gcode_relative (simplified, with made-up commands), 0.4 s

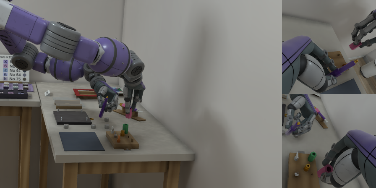R 548 -73 138, -2 14 -99, 47 88 11, 14, tips 15 31 124, 23 59 125, 6 61 125, -10 40 60. L 478 61 111, -34 -83 -45, -93 23 28, 7, tips 16 -35 123, 25 -57 125, 7 -57 125, -10 -42 56. Base. Camera 217 -1682 528, 22 96 -20, 97 -21 8

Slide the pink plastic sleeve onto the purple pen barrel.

T1 G91 G1 X-44.2 Y49.6 Z56.4 A17.8 B3.7 C0.0 S0.0
T1 M100 (thumb) 0.1 2.9 -0.6
T1 M100 (index) -0.4 -1.4 -0.6
T1 M100 (middle) 0.0 -1.2 -0.2
T1 M100 (ring) 0.0 1.3 -2.5
T2 G91 G1 X0.0 Y0.0 Z0.0 A0.0 B0.0 C0.0 S0.0
